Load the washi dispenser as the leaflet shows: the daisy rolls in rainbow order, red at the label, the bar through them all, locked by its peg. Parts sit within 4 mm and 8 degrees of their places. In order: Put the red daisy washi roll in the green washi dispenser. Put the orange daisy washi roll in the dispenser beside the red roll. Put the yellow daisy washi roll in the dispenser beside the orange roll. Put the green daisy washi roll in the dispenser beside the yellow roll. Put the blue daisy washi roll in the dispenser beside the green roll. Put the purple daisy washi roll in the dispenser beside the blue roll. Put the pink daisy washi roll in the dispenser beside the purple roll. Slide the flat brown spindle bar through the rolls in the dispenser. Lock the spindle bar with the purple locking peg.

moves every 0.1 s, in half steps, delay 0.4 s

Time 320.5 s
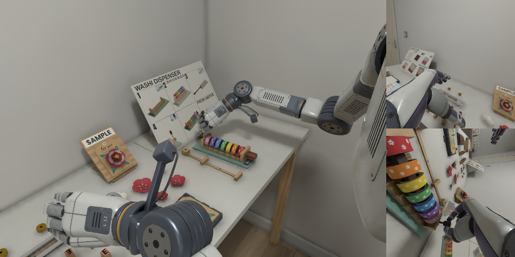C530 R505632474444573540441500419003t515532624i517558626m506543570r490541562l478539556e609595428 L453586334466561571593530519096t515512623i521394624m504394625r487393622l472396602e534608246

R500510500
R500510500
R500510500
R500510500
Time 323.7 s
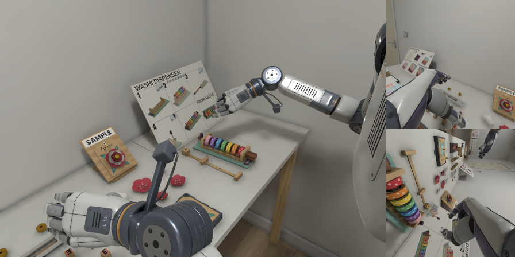C530 R520608465434559547442500419017t515524624i515570625m506543574r491540566l479539559e631594422 L453586334466561571593530519096t515512623i521394624m504394625r487393622l472396602e534608246

hold
hold
hold
hold
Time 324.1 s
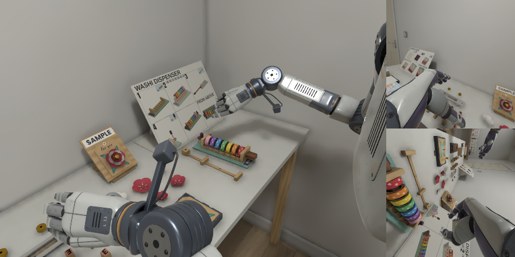C530 R520608465434559547442500419017t515524624i515570625m506543574r491540566l479539559e631594422 L453586334466561571593530519096t515512623i521394624m504394625r487393622l472396602e534608246

hold
hold
hold
hold
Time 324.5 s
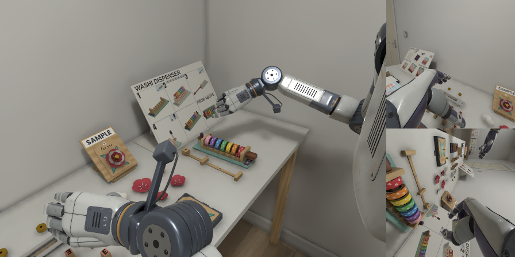C530 R520608465434559547442500419017t515524624i515570625m506543574r491540566l479539559e631594422 L453586334466561571593530519096t515512623i521394624m504394625r487393622l472396602e534608246

done
